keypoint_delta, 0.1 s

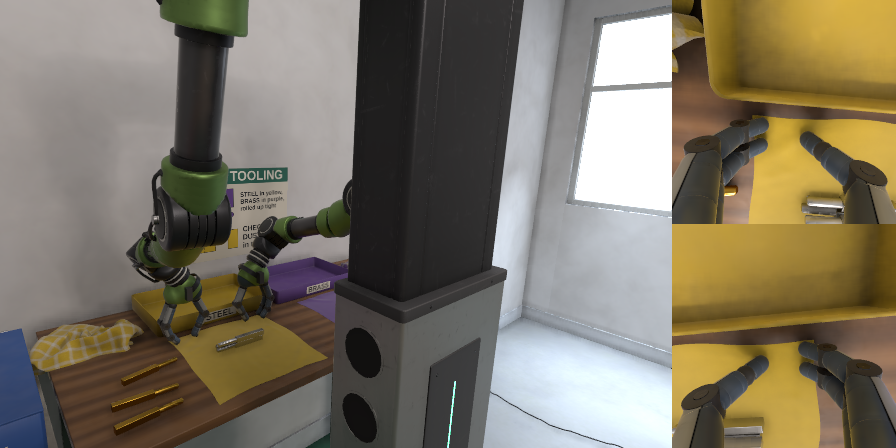R -214 487 1046, 0 100 0, 74 0 67, 30, tips 0 -24 145, 12 23 147, -12 23 147. L -359 487 917, 0 100 0, 74 0 67, 32, tips 0 25 145, 12 -24 147, -12 -24 147. Base. Camera 1344, 1 21 98, 100 -4 0

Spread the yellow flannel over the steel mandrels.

R497501497507499506494499493t500505500i500494500m500494500 L502501503495499494507500505t500495500i500505500m500505500 B500500500
